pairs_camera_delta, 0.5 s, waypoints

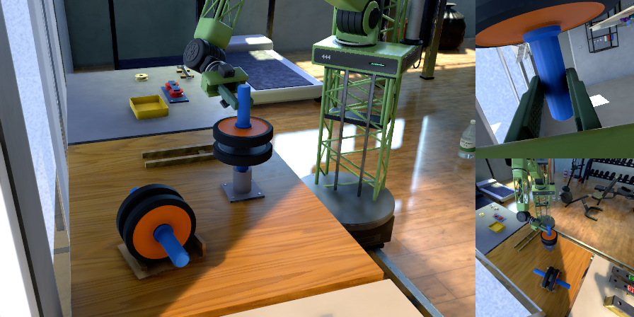R 17 -129 1211, 45 61 -66, 89 -20 42, 30. Base. Camera 664, 1 -90 -44

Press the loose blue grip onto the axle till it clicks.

position x=+0 y=+2 z=+1 rotation rx=+0.3 ry=+0.0 rz=-0.1 grip=+29 | base forward=+0 left=+0 turn_left=+0.0
